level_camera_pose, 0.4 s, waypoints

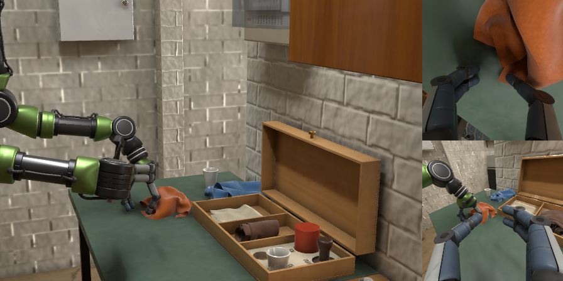R -177 380 1319, 40 21 89, 91 0 -41, 34, tips 0 -26 145, 12 25 147, -12 25 146. L -215 565 1562, -8 100 3, 92 9 -39, 45, tips 0 32 146, 12 -30 147, -12 -31 147. Base. Camera 586, 0 23 97, 100 0 0
R456595580540521589591500459034t500500500i500500500m500500500 L446641640492600503592509461045t500500500i500500500m500500500 B500500500

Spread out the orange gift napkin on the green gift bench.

L437642643491599504592510461044t500499500
